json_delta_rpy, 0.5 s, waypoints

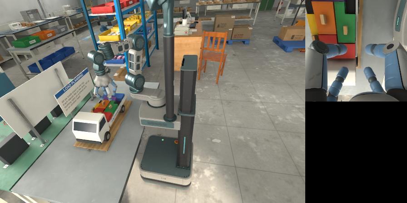R 350 174 275, 0 1 -100, -73 69 0, 60, tips 0 -40 157, 39 0 158, 0 40 158, -39 0 158. Base. Camera -178 913 848, 23 -76 -61, -97 -23 -8

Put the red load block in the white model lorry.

{"done": true}
